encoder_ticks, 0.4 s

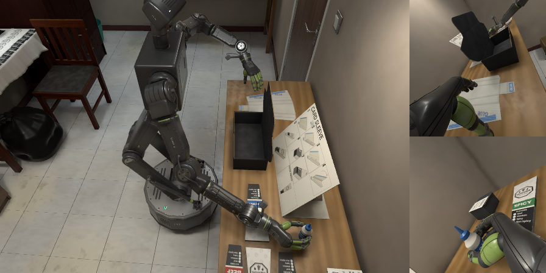R joints 20 35 -1 45 35 10 84, 609 -583 862, 96 22 -17, 23 -97 0, 36, tips 15 16 124, 21 66 126, 4 68 125, -12 65 122, -27 69 109. L joints 41 74 -63 101 120 -37 -63, 435 277 890, 11 -21 -97, -49 84 -24, 96, tips 15 12 123, 21 -106 124, 4 -106 125, -13 -107 122, -28 -104 102. Torso joints 462. Base. Camera 294 -1046 1901, -7 67 -74, 100 7 -3
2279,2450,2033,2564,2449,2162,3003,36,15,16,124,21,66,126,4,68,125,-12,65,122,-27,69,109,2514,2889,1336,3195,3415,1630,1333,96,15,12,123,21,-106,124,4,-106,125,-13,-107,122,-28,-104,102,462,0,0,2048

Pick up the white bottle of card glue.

2270,2449,2049,2584,2449,2147,2994,17,16,38,120,21,60,124,4,63,124,-12,63,121,-27,63,109,2514,2889,1336,3195,3416,1630,1333,96,15,12,123,21,-106,124,4,-106,125,-13,-107,122,-28,-104,102,462,0,0,2048
